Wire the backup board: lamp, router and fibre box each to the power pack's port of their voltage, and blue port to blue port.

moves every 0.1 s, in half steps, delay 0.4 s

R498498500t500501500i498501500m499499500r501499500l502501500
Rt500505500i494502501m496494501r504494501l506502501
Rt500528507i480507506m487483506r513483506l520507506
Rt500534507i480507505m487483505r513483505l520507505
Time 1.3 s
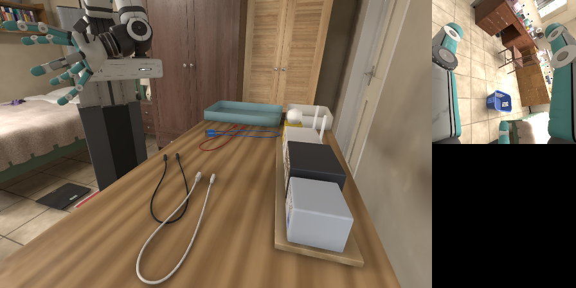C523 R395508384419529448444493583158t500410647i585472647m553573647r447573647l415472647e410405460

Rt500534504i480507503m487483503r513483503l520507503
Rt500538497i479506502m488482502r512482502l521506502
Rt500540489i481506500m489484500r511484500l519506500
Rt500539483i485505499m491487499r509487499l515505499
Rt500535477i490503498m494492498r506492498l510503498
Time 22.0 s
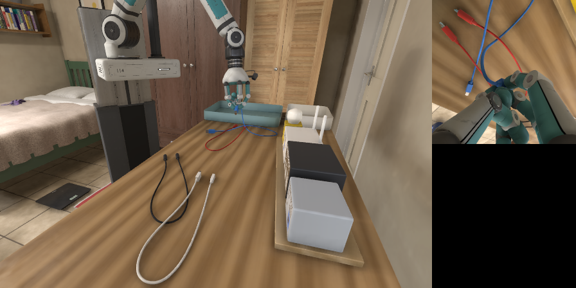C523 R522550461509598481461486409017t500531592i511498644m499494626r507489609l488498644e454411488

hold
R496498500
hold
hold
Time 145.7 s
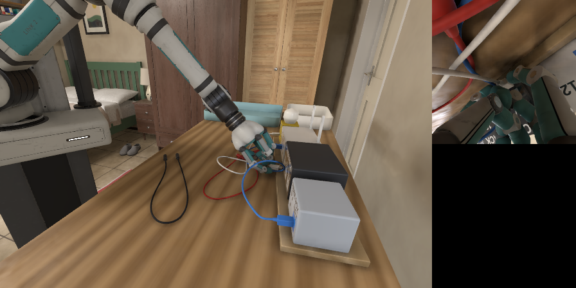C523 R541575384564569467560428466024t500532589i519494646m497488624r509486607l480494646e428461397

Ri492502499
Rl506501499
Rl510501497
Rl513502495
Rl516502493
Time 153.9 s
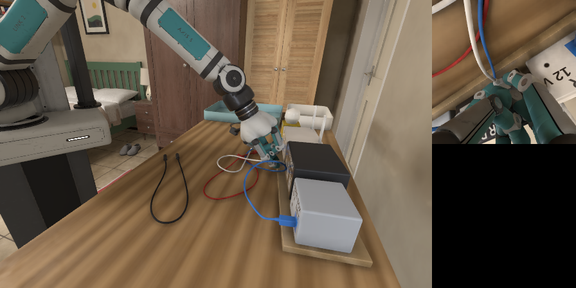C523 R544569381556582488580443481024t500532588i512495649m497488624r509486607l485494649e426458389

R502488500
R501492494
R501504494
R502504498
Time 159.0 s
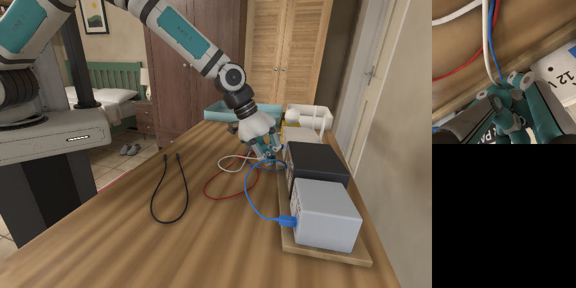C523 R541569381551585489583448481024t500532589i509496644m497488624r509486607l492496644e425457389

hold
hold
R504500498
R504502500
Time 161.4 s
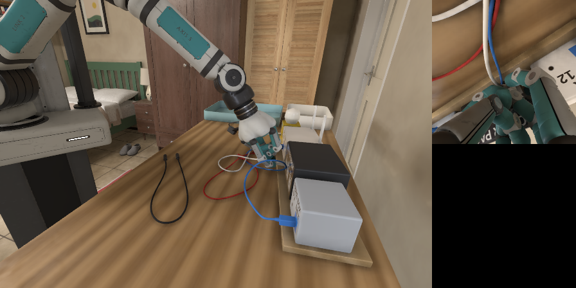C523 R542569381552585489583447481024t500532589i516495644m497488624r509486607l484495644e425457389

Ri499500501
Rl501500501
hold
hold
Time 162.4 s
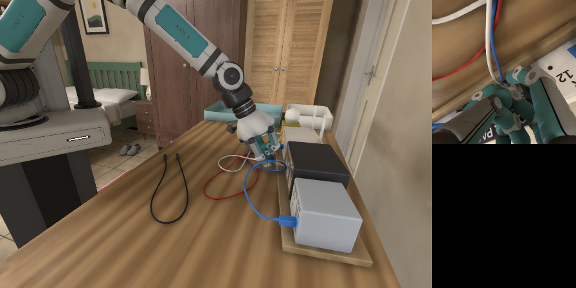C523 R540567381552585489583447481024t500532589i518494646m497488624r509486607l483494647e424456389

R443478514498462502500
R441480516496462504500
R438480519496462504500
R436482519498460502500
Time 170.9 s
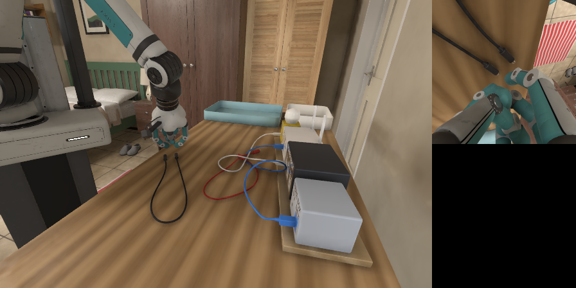C523 R465568407492592538482461590024t500532589i515495646m497488624r509486607l485495647e397438387

R504526498
R500520498
hold
hold
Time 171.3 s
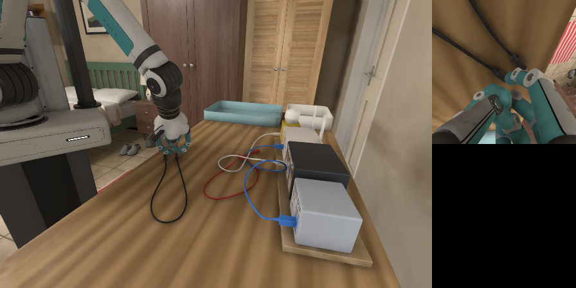C523 R468574406497592540478461589024t500532589i515495646m497488624r509486607l485495647e401440386

Ri502498502l499500500
R498500500i503498502
Ri502498502l510504498
Ri489503497l512504496
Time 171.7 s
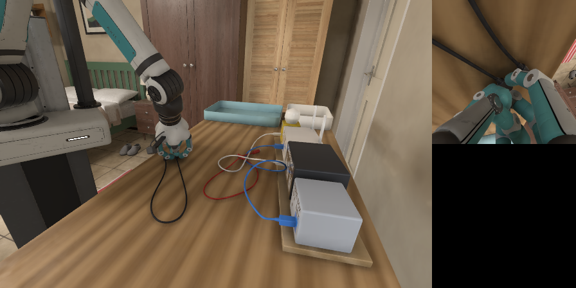C523 R468577405497592540479461589024t500532589i514496646m497488624r509486607l485495647e404442386

Ri490502498l513504495
Rl514504492
Rl517503489
Rl516502490
Rl513501492
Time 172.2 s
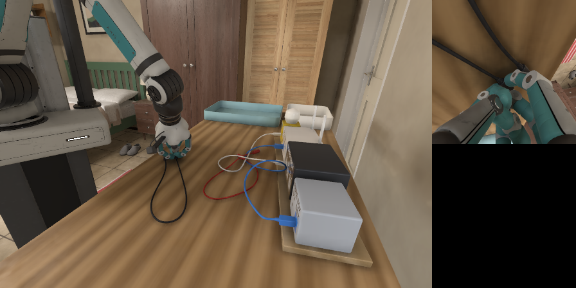C523 R468577405497592540478461589024t500532589i512497646m497488624r509486607l491498646e404442386

R496502502i491500496l512500493
hold
hold
R503488494500504500500
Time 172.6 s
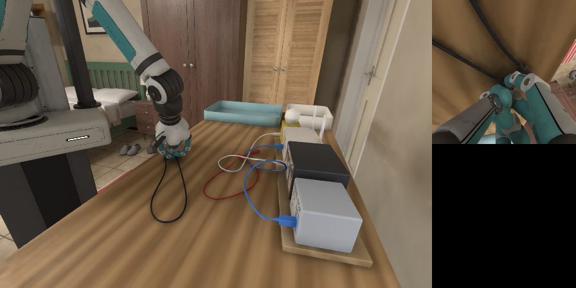C523 R468577405497592540478461589024t500532589i512498647m497488624r509486607l493500645e404441386

R509476487500510500500
R514472480500522500500
R518478476500532500500
R523482469502536500500
R529482467502538502500
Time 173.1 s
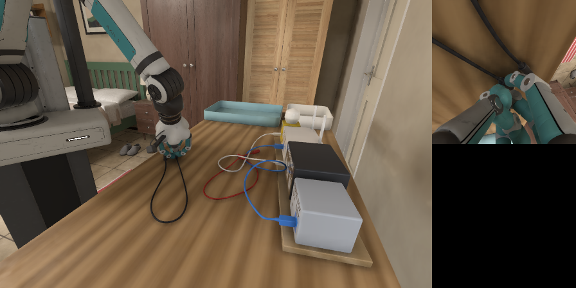C523 R469576405498592539479461590024t500532588i513498648m497488624r509486607l493499645e404441386

R532482462500538502500
R534484460500536500500
R538486456500536500500
R539488452500536500500
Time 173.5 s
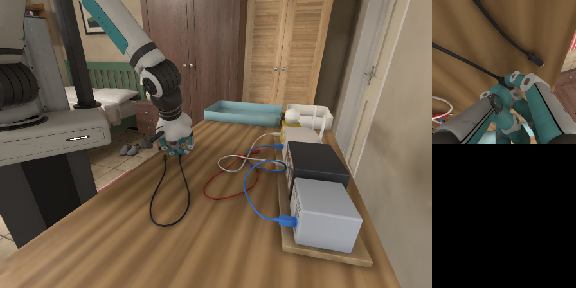C523 R474571399507592540502460592024t500532589i513498648m497488624r509486607l493499645e400440384

R541488450500536500500
R543490449500538502500
R547490447500538502500
R547490447500536500500
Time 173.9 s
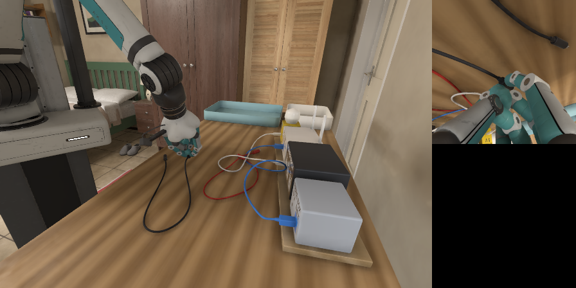C523 R482568390516592537527460588024t500532588i513498648m497488624r509486607l493499645e400440382

R547490447500536500500
R547492447500538500500
R547492447500538500500
R547494447500536500500
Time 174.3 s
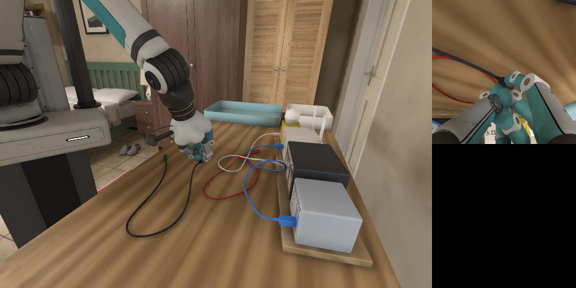C523 R493566378525592532550460577024t500532589i513498648m497488624r509486607l493499645e403441379

R547494447500536500500
R545496449500536502500
R543494453500536502500
R540496456500538500500
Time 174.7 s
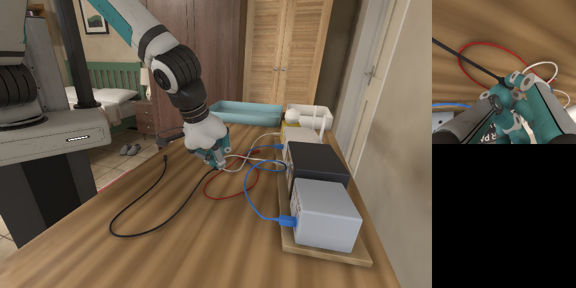C523 R504565366532592524570460560024t500532588i513498648m497488624r509486607l493499645e406444375

R538496458500538500500
R536496460500538500500
R533498464500536500500
R531500469500536500500
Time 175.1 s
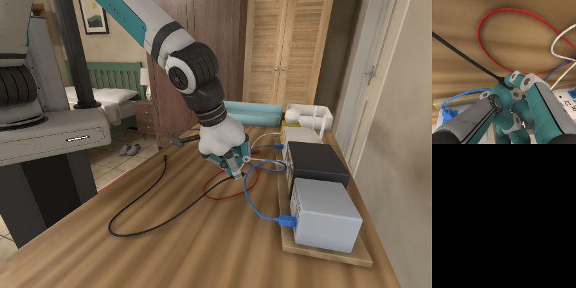C523 R513565357535592517582461542024t500532589i513498648m497488624r509486607l493499645e411448372

R525500473500538500500
R522498478500538500500
R516500484500534500500
R511500489500532500500
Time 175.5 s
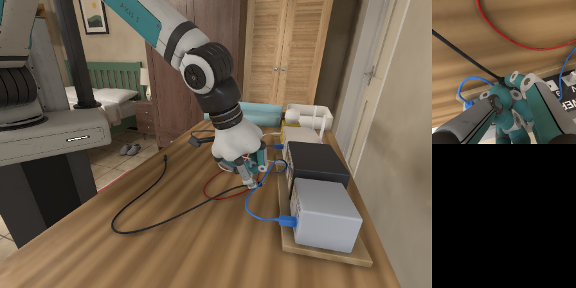C523 R522565347538592506591462515024t500532588i513498648m497488624r509486607l494499645e416451371

R506500495500526502500
R502498498500518500500
R500498500500510500500
hold
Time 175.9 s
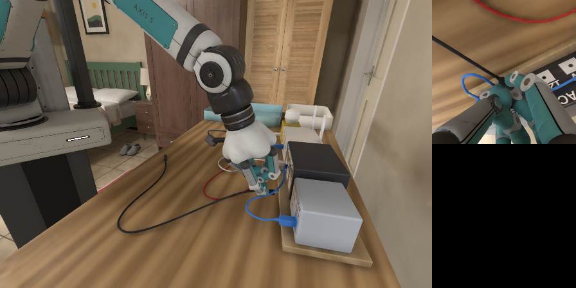C523 R526565342538592497592462493024t500532589i513498648m497488624r509486607l494499645e419454371

R496498500
hold
hold
hold
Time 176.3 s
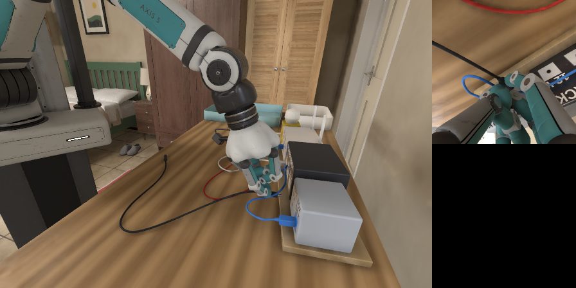C523 R528565341536593492590463479024t500532589i513497648m497488624r509486607l494499645e420455372

R503506490497496494500
R510514481497492490500
R514514480497494490500
R515504488497496492500
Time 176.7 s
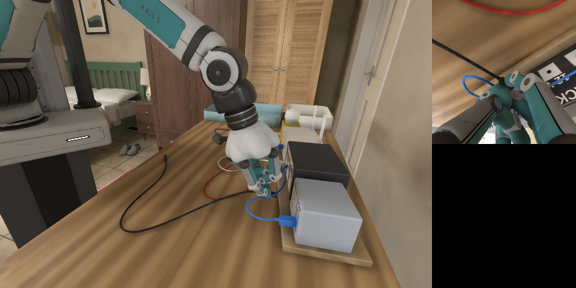C523 R527566341536593492590463479024t500532589i513498648m497488624r509486607l494499645e420455372

hold
R500498500
hold
hold
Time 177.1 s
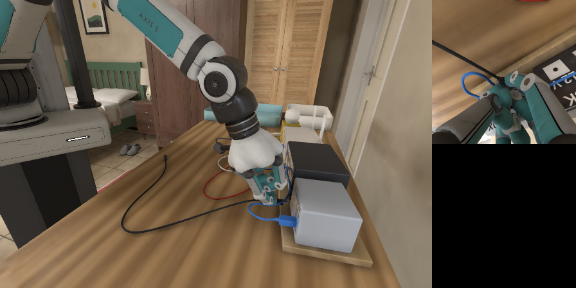C523 R530568338541591492589458483024t500532589i513497648m497488624r509486607l494499645e421457370

R498496500
R498494500
R500494500
hold
R502498500
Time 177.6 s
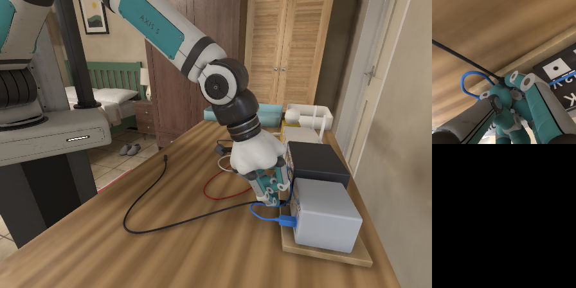C523 R531568338543590492589457484024t500532589i513497648m497488624r509486607l494499645e422457370

R504498500
hold
hold
R498496500
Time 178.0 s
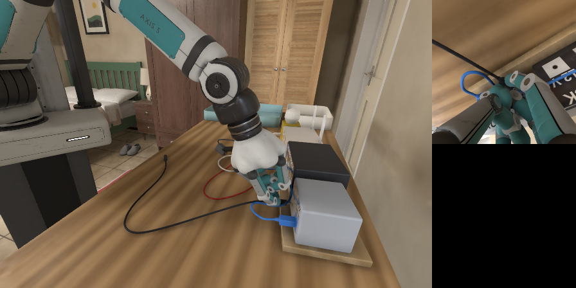C523 R532568338543590492589457484024t500532589i513497648m497488624r509486607l494499645e422457370

hold
hold
R500500500
R500502500
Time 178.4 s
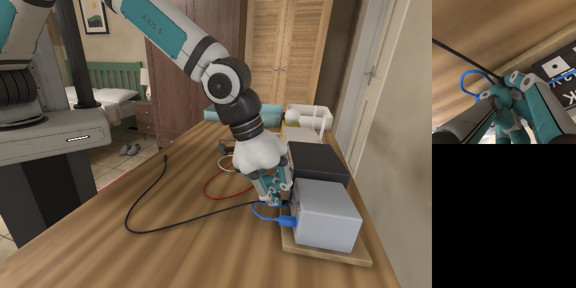C523 R532568338543590492589457484024t500532588i513497648m497488624r509486607l494499645e423458369

R500498502
R500492502
R500494496
R499500492
R500502500
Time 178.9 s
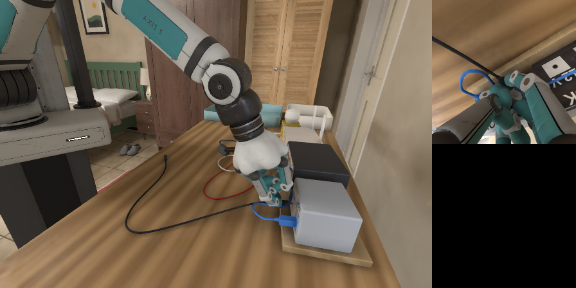C523 R533568337543590492589457484024t500532589i513497648m497488624r509486607l494498645e423458369

R501498508
R500494502
R499494492
R500500496
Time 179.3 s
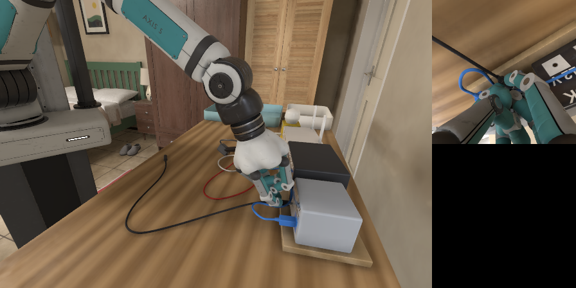C523 R533568337543590492589457484024t500532588i513496648m497488624r509486607l494497645e423458369

R502504504
R502498504
R500490500
R500492498
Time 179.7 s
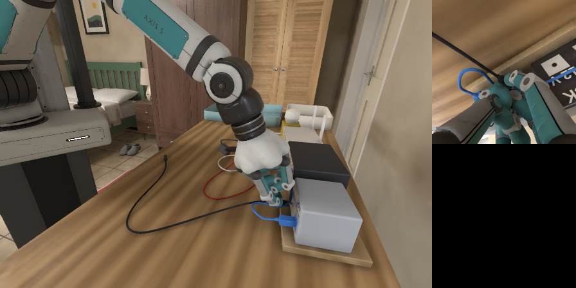C523 R533568337543590492589457484024t500532589i513496648m497488624r509486607l494497645e423458369

R500500498
hold
hold
hold
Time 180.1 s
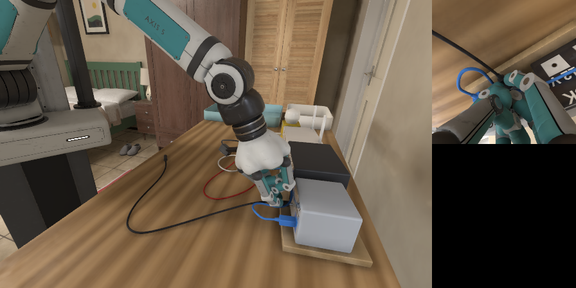C523 R534568337543590492589457484024t500532588i511496647m497488624r509486607l497497643e423459369

hold
Ri500499499l496499504
Ri508497501l490497503
hold
Ri506498500l491497501
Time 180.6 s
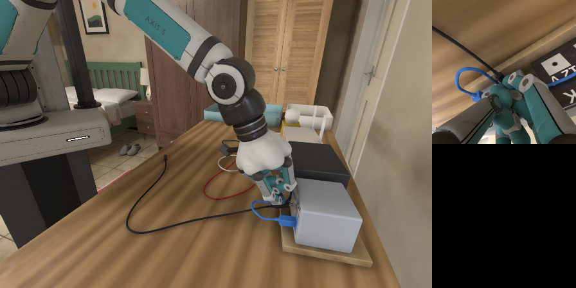C523 R534568337543590492589457484024t500532589i510497647m497488624r509486607l499499642e424459369

Rl490497502
hold
Rl495499502
hold
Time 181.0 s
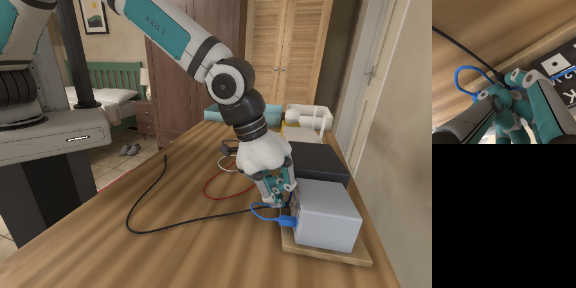C523 R534568337543590492589457484024t500532588i516495647m497488624r509486607l491497644e424459369

hold
R484506504499502492500
R473514507499506486500
R475520507498506484500
R488520503499506486500
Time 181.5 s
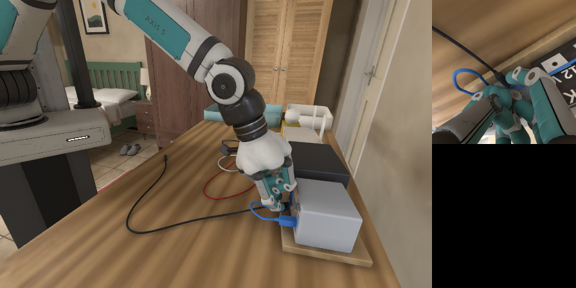C523 R534568337543590492589457484024t500532589i517494647m497488624r509486607l483495646e424459369

R496516500
hold
hold
hold
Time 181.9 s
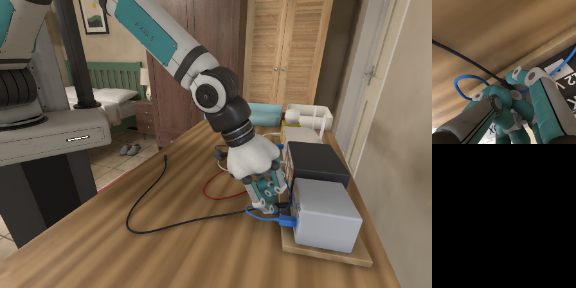C523 R531571338549586489584449482024t500532588i517494647m497488624r509486607l483495646e421456370

hold
Ri492503499l509502499
Ri486504494l514504494
Ri486505493l515504493
Ri485505491l514504491
Ri484504490l516504489
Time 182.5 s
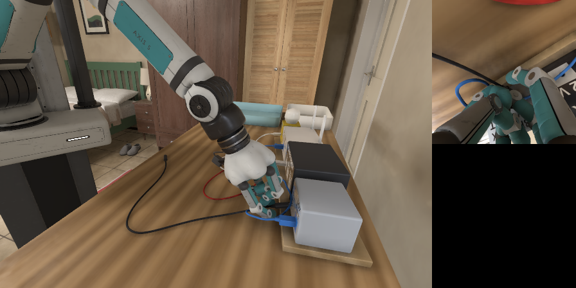C523 R530573338552585488583447481024t500532589i517494647m497488624r509486607l483495646e421457370

Ri484504489l517503488
hold
Ri485503490
hold
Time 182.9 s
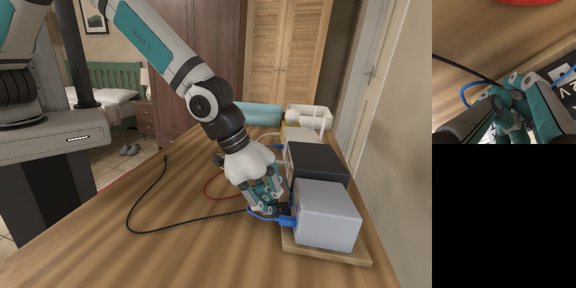C523 R530573338552585488583447481024t500532588i509498644m497488624r509486607l492499644e421457370

hold
R498492500
R498488502
R498488502
R498488502
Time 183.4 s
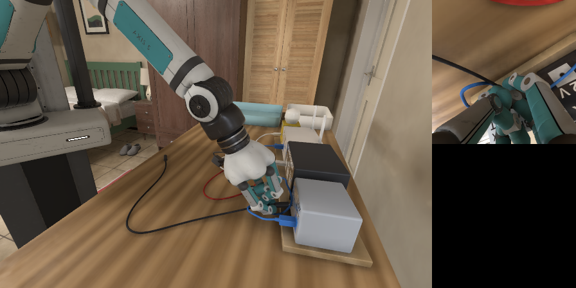C523 R530573338552585488583447481024t500532589i508499644m497488624r509486607l492499643e421457370

R498488502
R498488502
R500494502
hold
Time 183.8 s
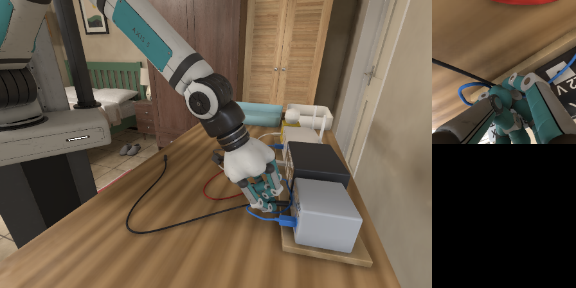C523 R530572338552585488583447481024t500532588i508499644m497488624r509486607l492499643e421456370

R502496502
R502490502
R502494498
R499498494
